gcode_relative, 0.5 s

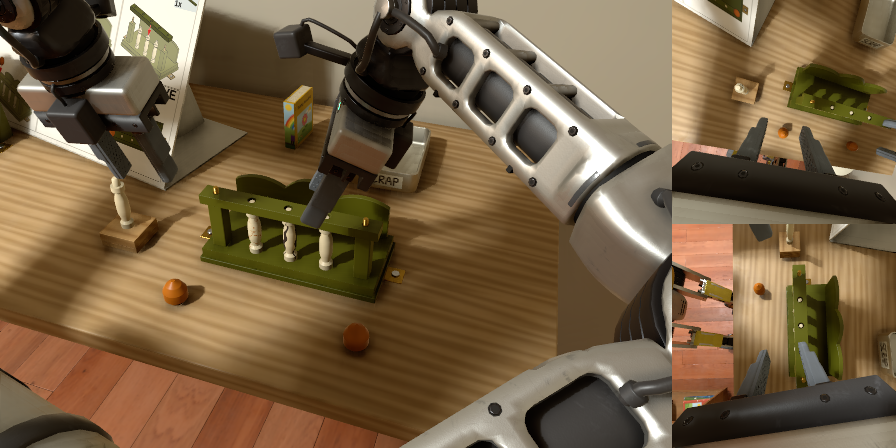R 413 -84 139, -9 39 -92, 93 37 7, 41. L 353 90 151, 30 -4 -95, 23 -97 12, 45. Base. Camera 24 -313 471, 68 37 -63, 49 -87 2

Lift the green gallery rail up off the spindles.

T1 G91 G1 X17.0 Y29.3 Z-43.7 A7.8 B7.0 C-7.8 S40.5
T2 G91 G1 X0.6 Y1.3 Z0.3 A0.0 B-0.3 C-0.4 S45.0
